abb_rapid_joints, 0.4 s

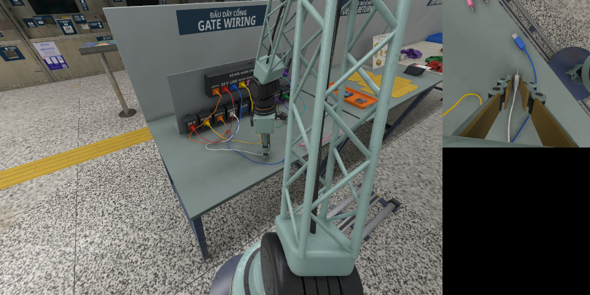R joints 29 27 134 -27 26 132, 446 -305 30, -15 -15 -98, -71 71 0, 21. Torso joints 18. Base. Head -29 44. Camera 51 171 630, 62 -35 -70, -48 -88 0
MoveAbsJ [28.7,26.5,133.6,-27.4,26.2,131.5], vmax, fine, tool0;
g_MoveTo 20.8;
Set_torso [17.6];
Set_base [0.0,0.0,0.0];
Set_head [-28.9,44.5];

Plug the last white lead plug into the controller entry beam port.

MoveAbsJ [28.6,26.8,133.8,-27.9,25.7,132.1], vmax, fine, tool0;
g_MoveTo 0.0;
Set_base [0.0,0.1,0.0];
